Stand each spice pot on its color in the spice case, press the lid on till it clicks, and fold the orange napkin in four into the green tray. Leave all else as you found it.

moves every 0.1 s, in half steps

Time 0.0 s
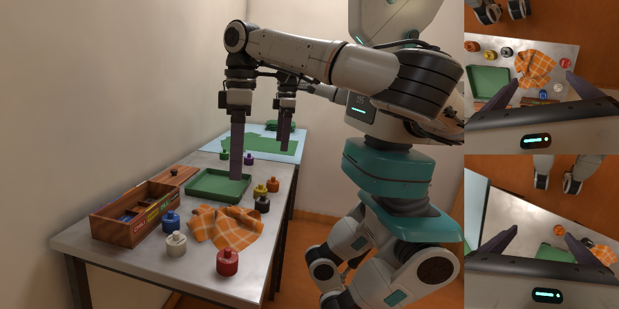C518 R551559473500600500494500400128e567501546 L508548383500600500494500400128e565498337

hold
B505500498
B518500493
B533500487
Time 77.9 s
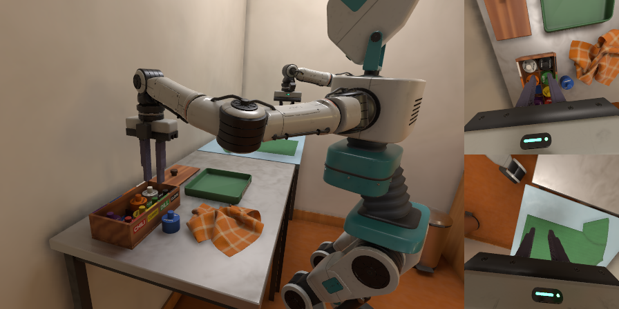C518 R572559562500600500401500515035e645504571 L453571409499600500595501469038e508520364

L560504422
L557510424502500498506
L554518429
L542528447
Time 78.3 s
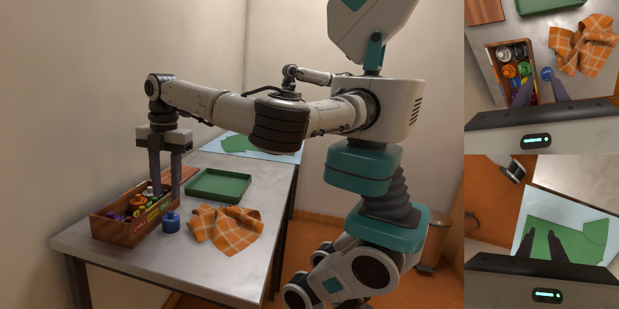C518 R572559562500600500401500515035e645504571 L465574393500600500595500469044e522515347

L522534472
L506528489
L501514496
hold
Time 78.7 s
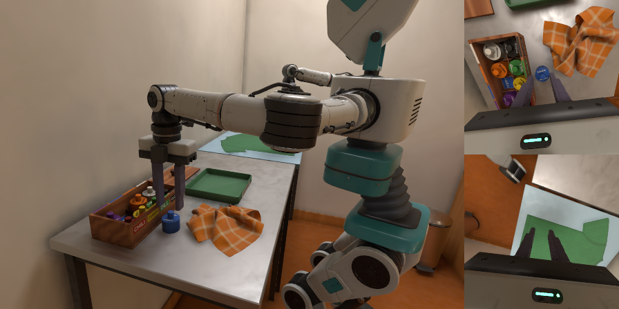C518 R572559562500600500401500515035e645504571 L467579391500600500595500469044e526513344

L500500500
hold
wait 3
L502514500
L502526498
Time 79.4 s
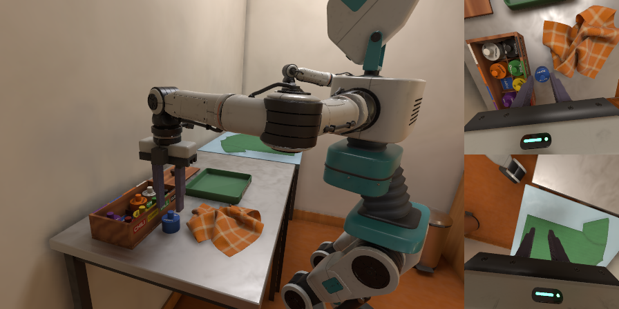C518 R572559562500600500401500515035e645504571 L467581391500600500595500469044e526513344

L502530498
L500526500
L500516500
hold
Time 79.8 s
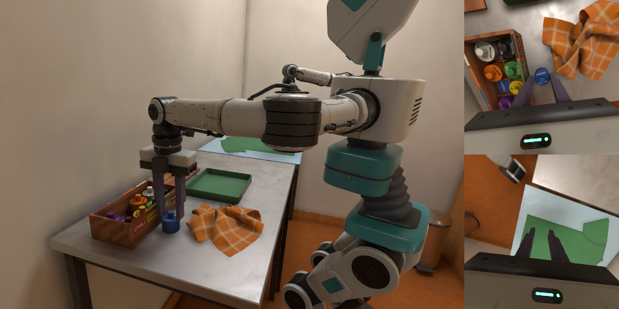C518 R572559562500600500401500515035e645504571 L467586390500600500595500469044e526513344

hold
L502500500500500500460
L500500500500500500460
L500500500500500500460
hold
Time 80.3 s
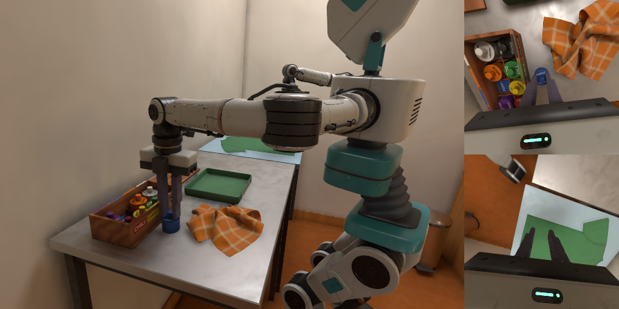C518 R572559562500600500401500515035e645504571 L467586390500600500595500469015e526513344

L500500500500500500478
hold
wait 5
L500482500
L500460500
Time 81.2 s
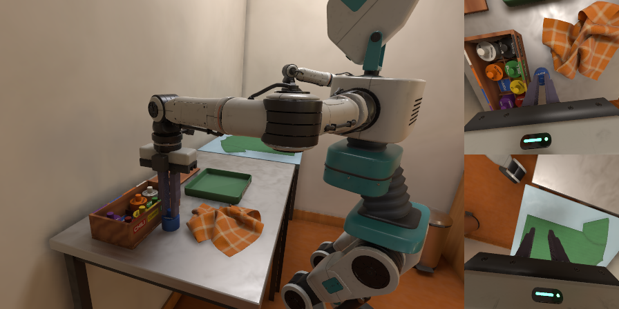C518 R571559562501600500401500515035e645504571 L467583390500600500595500469015e526513343

L500438500
L494424501
L470428505
L447444508
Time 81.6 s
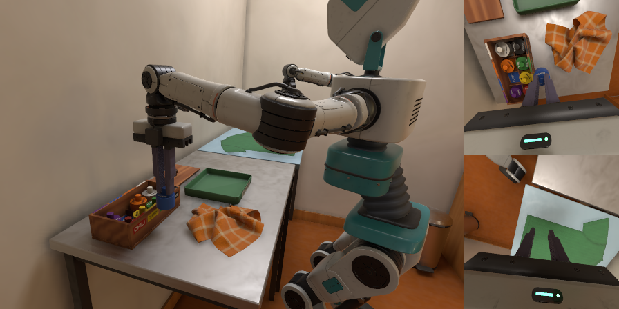C518 R572559562500600500401500515035e645504571 L463567391500600501595500469015e523513345

L425470514
L413490514498500502500e439520564
L411500514e443514572
L417502513e449506573
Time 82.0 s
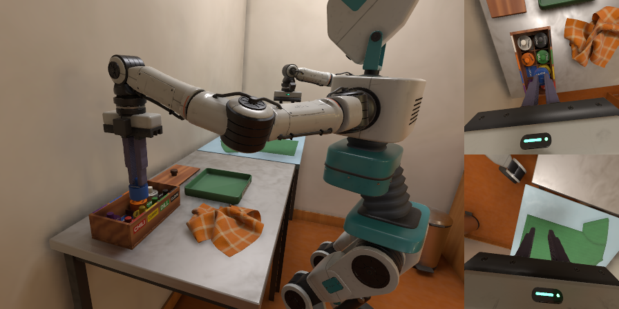C518 R572559562500600500401500515035e645504571 L445565394502600501595499469015e510518360

L435502510
L454500505
L476500502
hold
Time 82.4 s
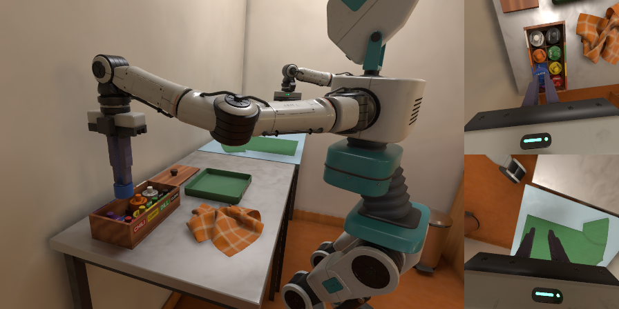C518 R572559562500600500401500515035e645504571 L436565395500600500595500469015e504518370

hold
hold
hold
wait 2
L498516500
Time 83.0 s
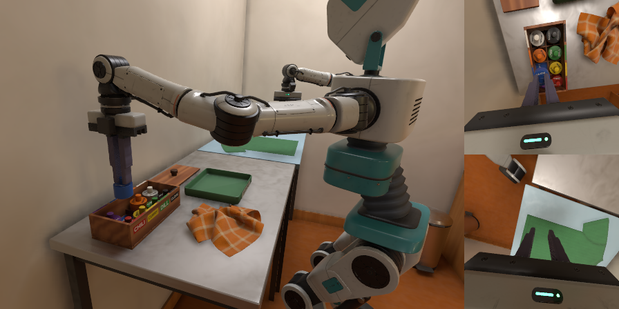C518 R572559562500600500401500515035e645504571 L436565395500600500595500469015e505518370

L498534500
L500550500
L500556500
L500552500
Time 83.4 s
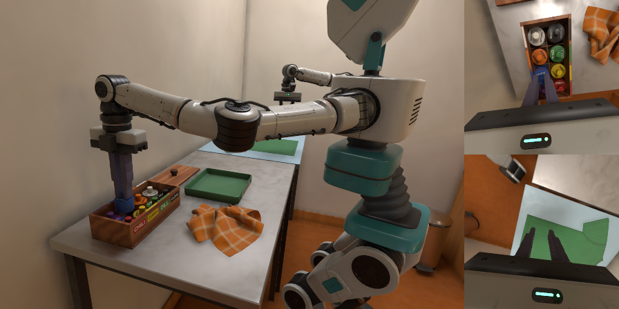C518 R572559562500600500401500515035e645504571 L436577395500600500595500469015e505521369

L500542500
L500534500
L500526500
L502516500
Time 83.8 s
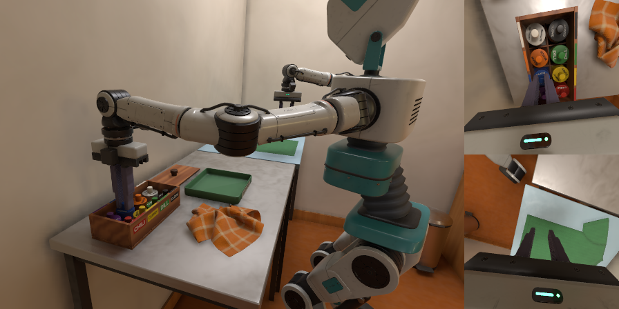C518 R572559562500600500401500515035e645504571 L436584395500600500595500469015e506523368

hold
L500500500
hold
L500500500500500500510
L500500500500500500505
hold
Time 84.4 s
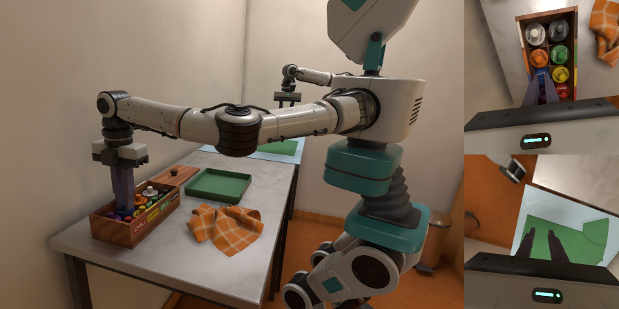C518 R572559562500600500401500515035e645504571 L436584395500600500595500469024e506523368

hold
hold
hold
L500496500
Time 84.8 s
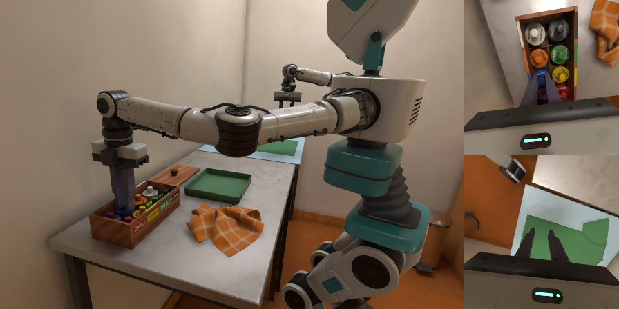C518 R572559562500600500401500515035e645504571 L436584395500600500595500469020e506523368

L500478500
L501456504500500500504
L504442528
L511444555500500500509
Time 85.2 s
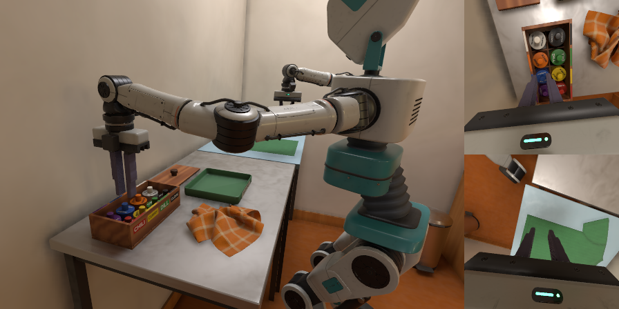C518 R572559562500600500401500515035e645504571 L437574400500600500595500469029e505521369

L517466580
L520492598500500500506
L519502606
L521502608500500498506
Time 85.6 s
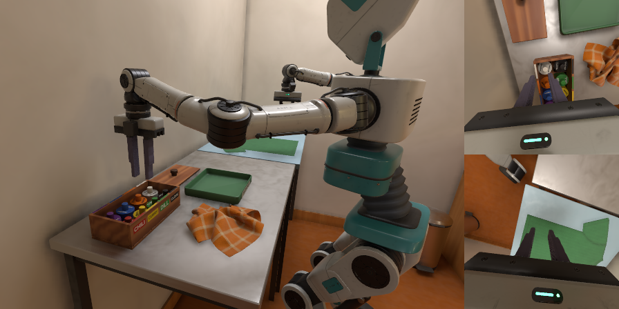C518 R572559562501600500401501515035e645504571 L441571421500600500595500469041e502522377

L521502608
L521502608500500500505
L521502606
L521502606500500500506
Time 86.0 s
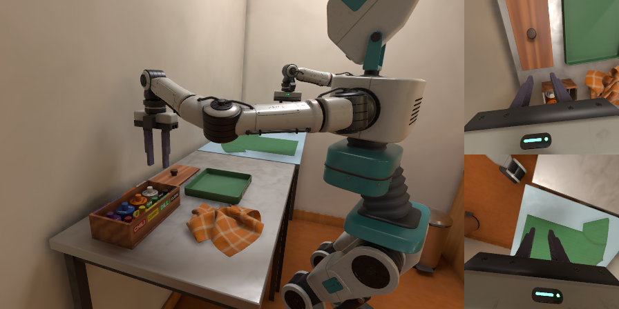C518 R572559562501600500401501515035e645504571 L446572445500600499595500469052e498523392

L521502608
L521504606502500500504
L517522595
L514540577
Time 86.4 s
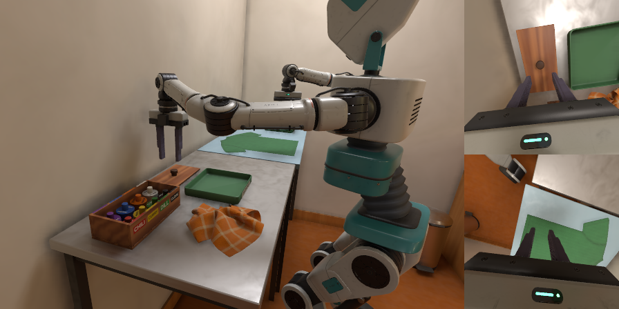C518 R572559562500600500401500515035e645504571 L450575467500600500595499469056e497523409

L509548545
L503546518
L498528502
hold
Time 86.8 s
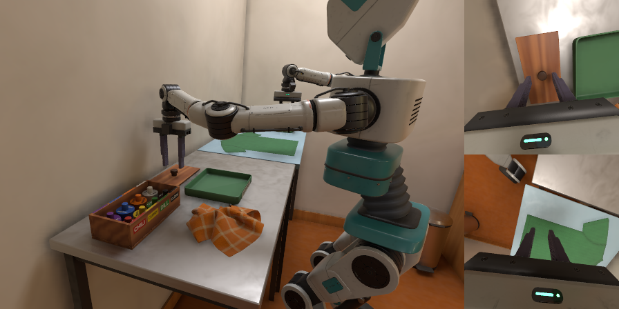C518 R571559562500600500401500515035e645504571 L451583471500600500595500469056e498526414

hold
hold
L500500500
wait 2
L502518500
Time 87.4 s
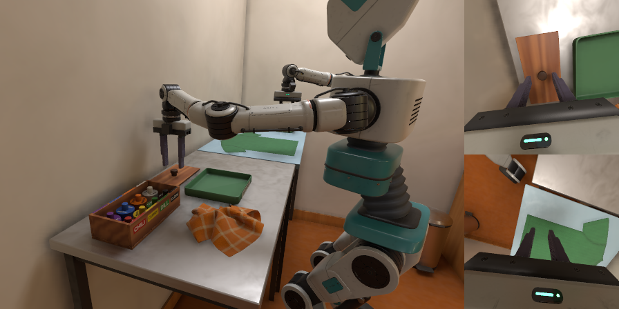C518 R572559562500600500401500515035e645504571 L451583471500600500595500469056e498527414

L502536500
L502542500
L502536500
L500522500
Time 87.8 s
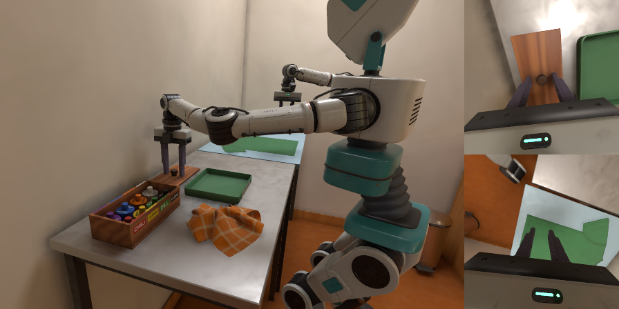C518 R572559562500600500401500515035e645504571 L452591471500600500595500469056e499530413

hold
hold
L500500500500502500460
L500500500500500500460
L500500500500500500460
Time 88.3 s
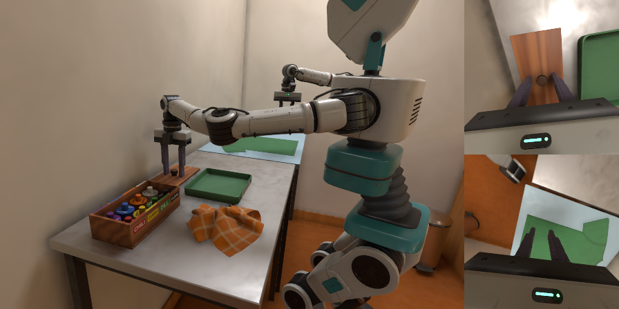C518 R572559562500600500401500515035e645504571 L451592471500600500595500469043e499530413

L500500500500500500460
L500500500500500500468
hold
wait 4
L500478500
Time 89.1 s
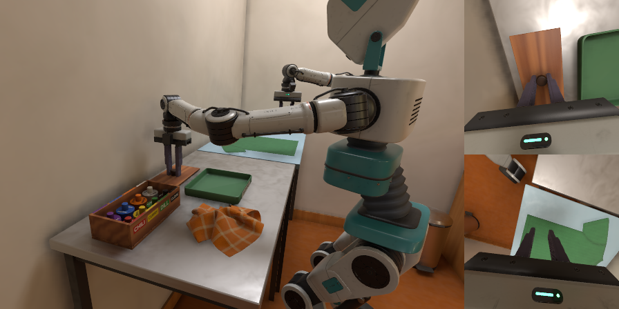C518 R572559562500600500401500515035e645504571 L451591471500600500595500469027e499530413

L500454500
L500424500
L501408496
L499420466
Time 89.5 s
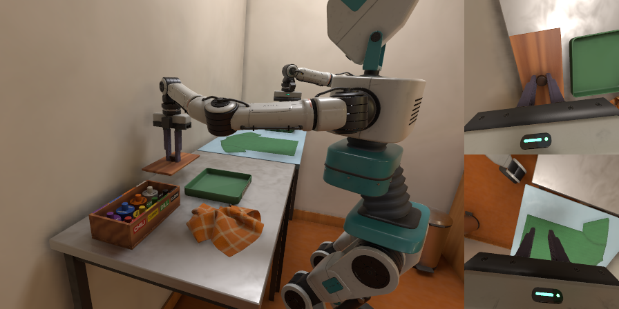C518 R572559562501600500401500515035e645504571 L451575470500600500595500469027e498524413

L493444432
L490472409
L490490400
L492500396
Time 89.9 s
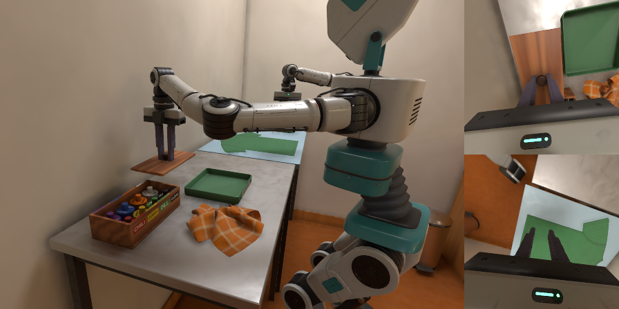C518 R571559562500600500401500515035e645504571 L449569450500600500595500469027e497522397

L492500396
L492498396
L491498394
L490498396
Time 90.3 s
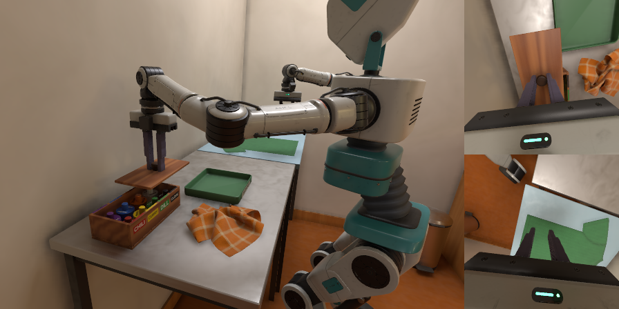C518 R572559562500600500401500515035e645504571 L447569426500600500595500469027e501522379

L490500396
L490500398
L491498404
L494498424
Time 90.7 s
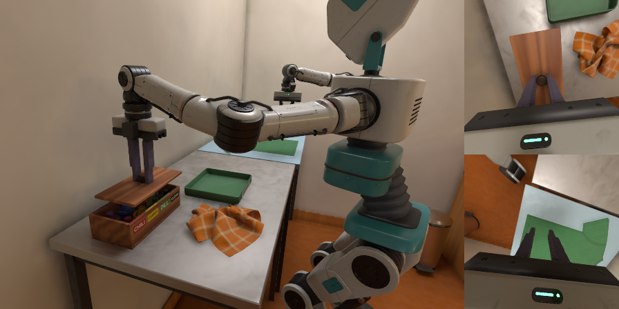C518 R572559562500600500401500515035e645504571 L445570404500600500595500469027e507520367

L496498448
L498498474
hold
hold
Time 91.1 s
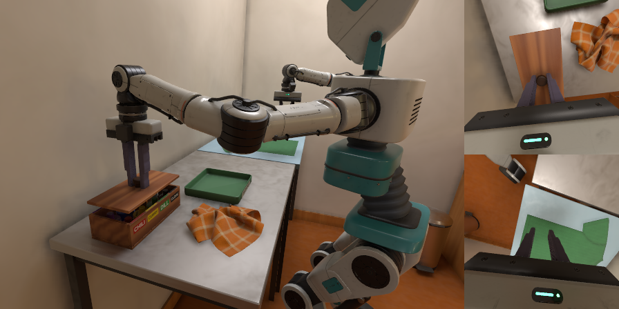C518 R572559562500600500401500515035e645504571 L445570399500600500595500469027e508520363

hold
hold
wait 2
L500512500
L500526502
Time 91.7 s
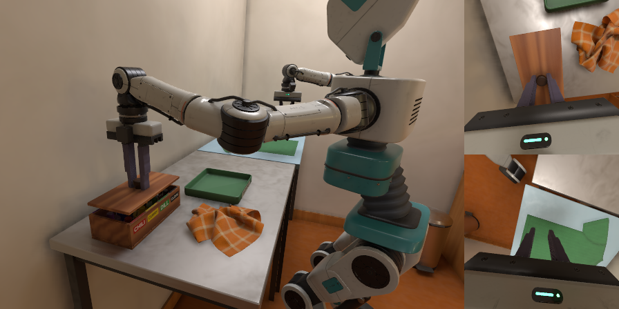C518 R572559562500600500401500515035e645504571 L445572399500600500595500469027e508520363

L500528500
L500522500
L500520500
L500522500
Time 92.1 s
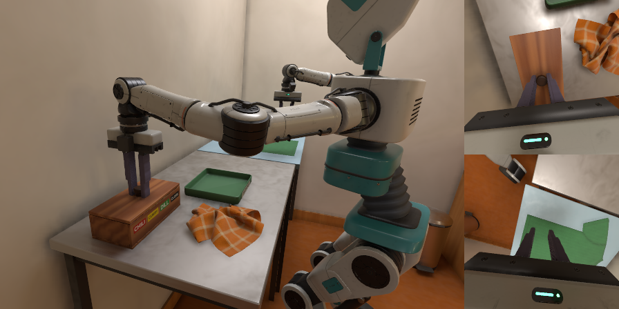C518 R572558562500600500401500515035e645504571 L445576399500600500595500469027e509521362

L500526500
L500534500
L500534500
hold
hold
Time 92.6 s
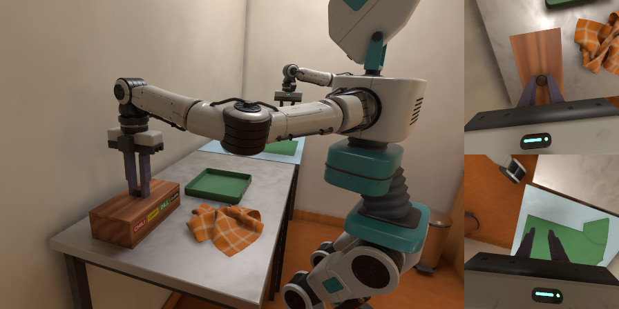C518 R572559562500600500401500515035e645504571 L445577399500600500595500469027e509521362

L500524500
L500512500
L500500500
L500492500
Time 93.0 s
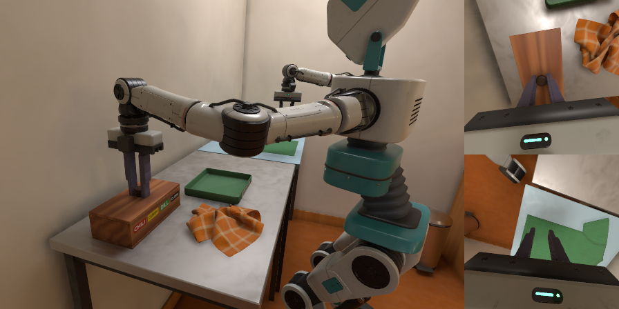C518 R572559562501600500401501515035e645504571 L445577399500600500595500469027e509521362

L500490500
hold
L500490502
hold
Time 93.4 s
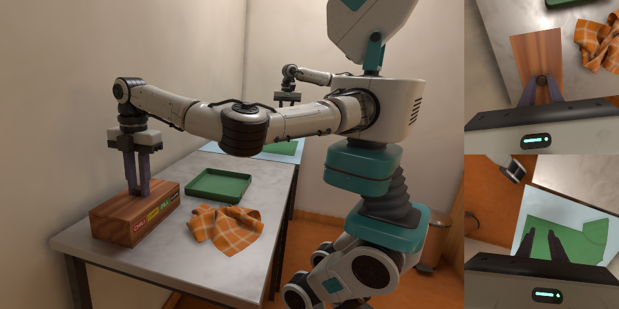C518 R571558562501600500401501515035e645504571 L445576400501600500595500469027e509521363

hold
hold
L502496500
L502500500500500500523
L500500500
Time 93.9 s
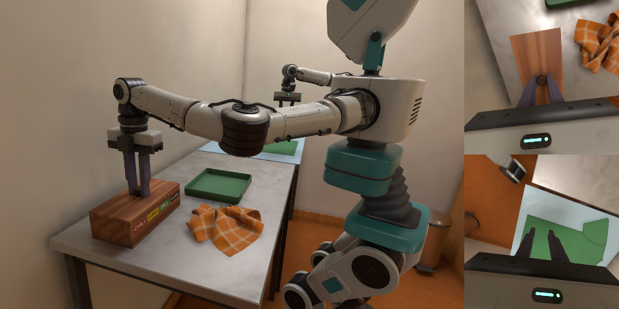C518 R571559562501600500401501515035e645504571 L445576400500600500595500469027e509521362

L500498500
hold
hold
hold
L500498500
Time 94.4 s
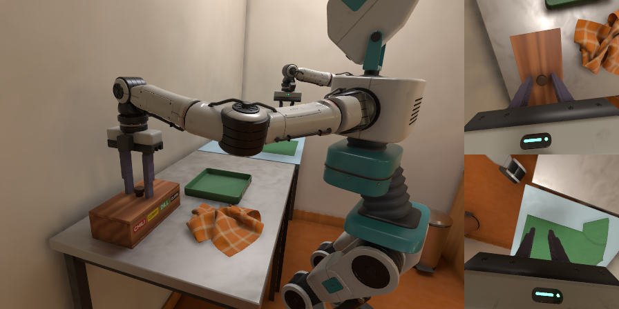C518 R572559562500600500401500515035e645504571 L445576400500600500595500469050e509521363

L502480500
L504460501
R495500495500502500500 L519448515500496502500
R490502487498506500500 L536446533500492502497
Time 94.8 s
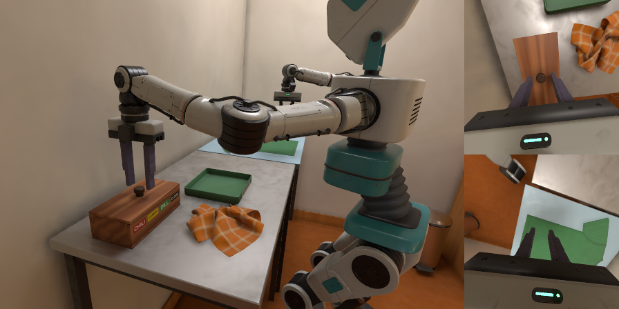C518 R571559562501600500401501515035e644504571 L446568401500600500595501470050e509520363

R487504482496508503500 L556466550502490500500
R482504478496510503497 L571488564504486499500
R480502475498510502500 L578500569504486499500
R480502475498510502500 L578502569506486499497
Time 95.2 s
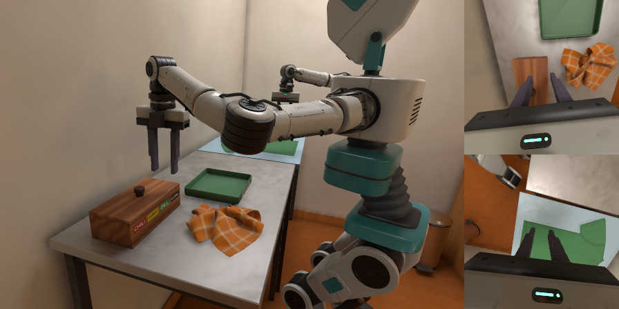C518 R567559557499600498403500522035e641504570 L461564414498600502598503479047e511519360

R480504475496512503500 L578500571506484499500
R480504475496512503500 L580500570506484497500
R480504477496510503500 L578502571506486497500
R480504475496510503500 L578502571504486499497e487502518
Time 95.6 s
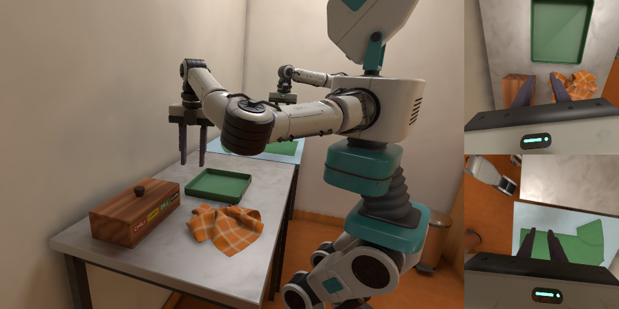C518 R563560551497600496405499531032e638504570 L478564429497600505600503491044e510520361

R480504475496512503500 L578500571504484499500e484502525
R480504477496512503500 L578500571506484497500
R480504477496510503500 L578500571506486497500
R480502475496510503500 L578500569504486499496
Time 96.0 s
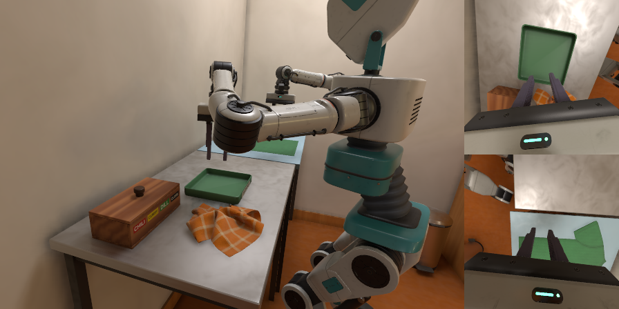C518 R559561546495600493408498539032e634504569 L495564445496600508600504503041e505521369

R480502475496512503500 L578500569504486499500
R480504477496512501500 L578500569506486497500
R480504477496510501500 L576500569506484497500e477500572
R480504475496510503500 L578500569506484499497e480484576
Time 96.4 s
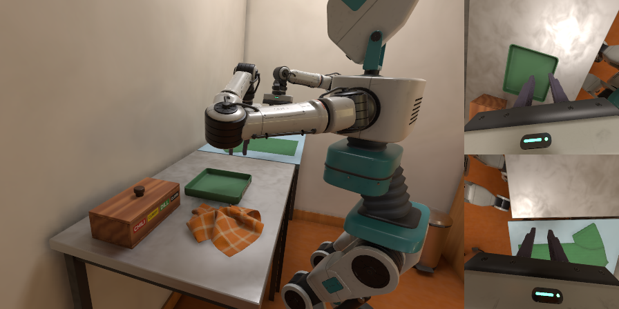C518 R554562540494599491412499547032e630505567 L512564460495599510599503515037e500523384

R480504475494512503500 L578498571506486499500e483480582
R482502477494512501500 L578498569506486497500e490474589
R480502477496510501500 L578500569506484497500e494478592
R480504475496510503500 L575500567506484499497e501486597
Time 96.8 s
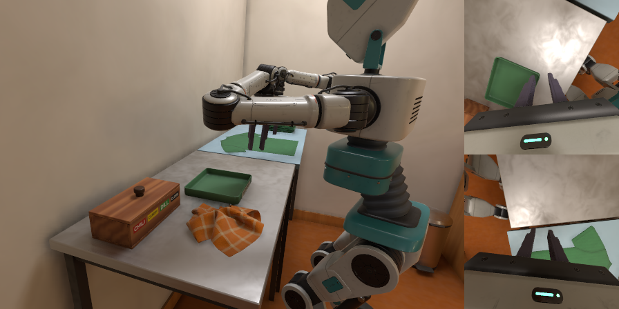C518 R550562535492599488416499554032e626505566 L530563476494599513597502526034e497518405

R482504475496510503500 L573500567506486499500e507490598
R482502477496510503500 L571498564506488497500e515492595
R485502482496508501500 L556500550504490497500
R490502489498506500500 L538500535502492500500
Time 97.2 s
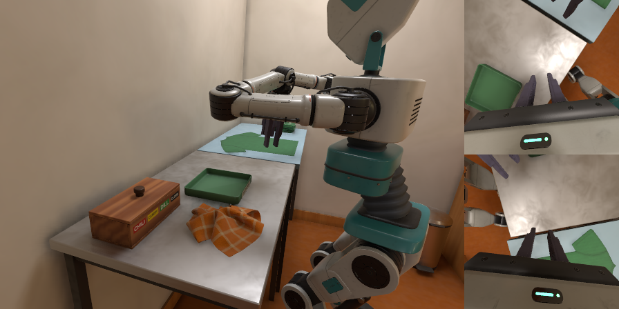C518 R546563530490599486420500560032e623506565 L545563489494599515594501535031e500516425

R495500495 L519498517502496500500
hold
hold
hold
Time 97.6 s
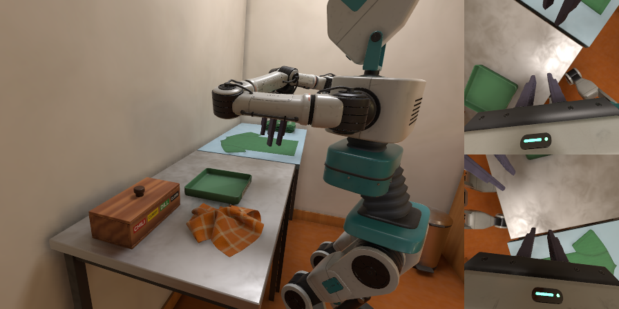C518 R545563529489598486421500561032e622506565 L547563491493599516593500537031e501515428

hold
B500500505
B500500513
B500500522
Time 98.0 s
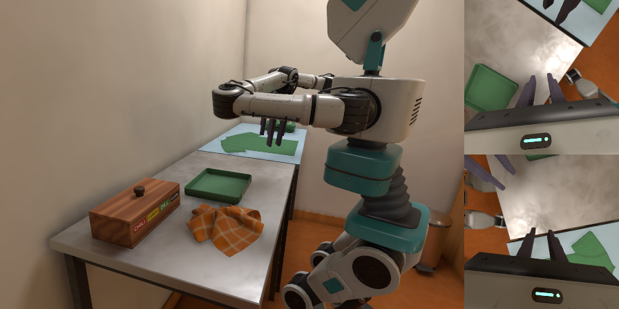C518 R544563528489598486420500560032e620506565 L547563490493599516592500539031e501515426

R498502498 B500500531
B500500540
L498500498 B500500548
B500500555
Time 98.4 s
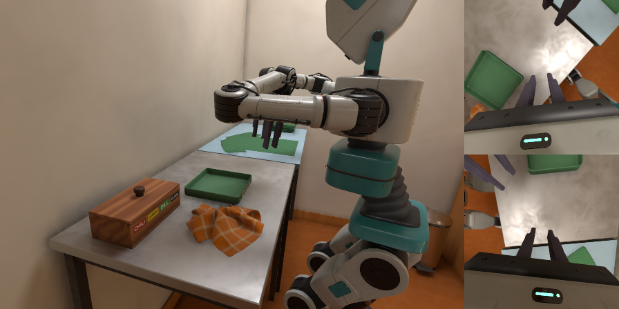C518 R534563518491598485413500550032e605506563 L541563480491599515587500549031e504515411

B500500561
R500498498 B500500566
B500500571
B500500575
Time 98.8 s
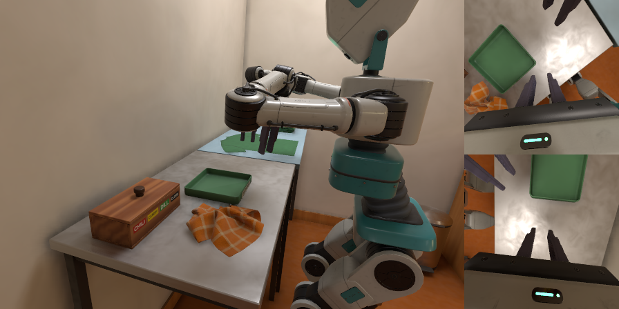C518 R520563498495598484405500531032e581506557 L535563462488599513575500566031e512516387

B500500578
R500500500500498500500 B500500579
B500500579
B500500578
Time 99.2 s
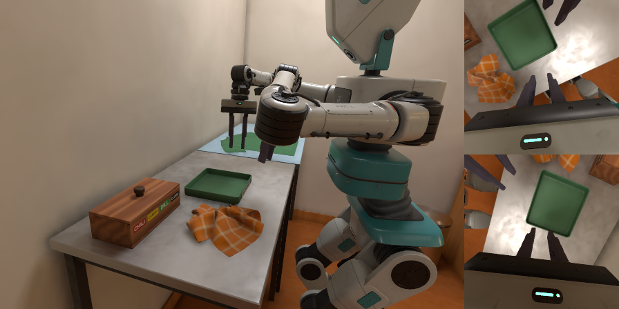C518 R509563471499599483400500507032e554506543 L532563440486598510557500582031e528516362

B500500577
B500500574
B500500570
B500500565
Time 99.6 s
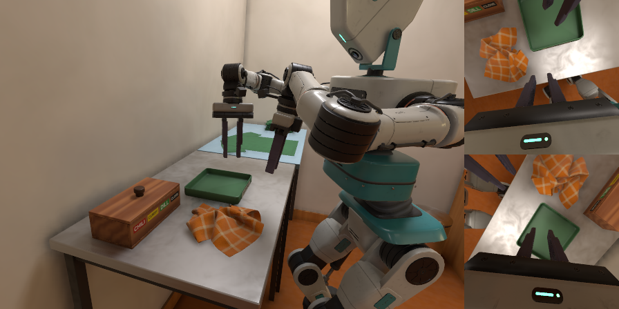C518 R505563444503599483401500483032e532506524 L535563419484598506536500593031e549516342

B500500559
B500500553
B500500546
R500500502 B500500537
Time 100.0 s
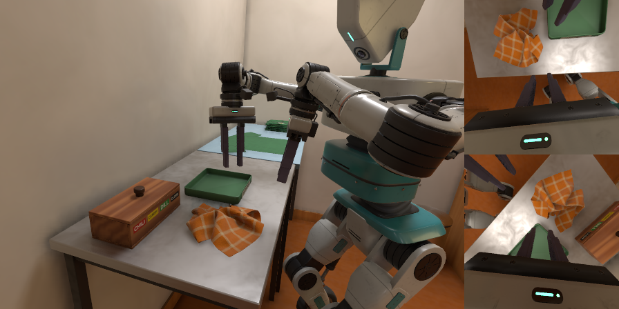C518 R507563424506599484406500467032e520506507 L540563405483598503520500598031e567516331

B500500529
L500500502 B500500520
R500500500500502500500 B500500511
R498500502 B504500502
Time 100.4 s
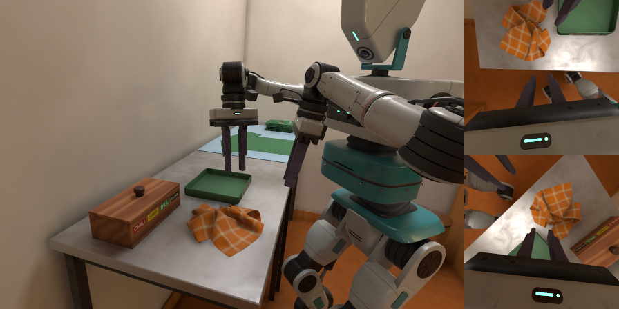C518 R508563416507599484408500461032e516506501 L542563399483598502514500599031e574516328

B515500497
L498502500 B530500494
B541500492
B541500492
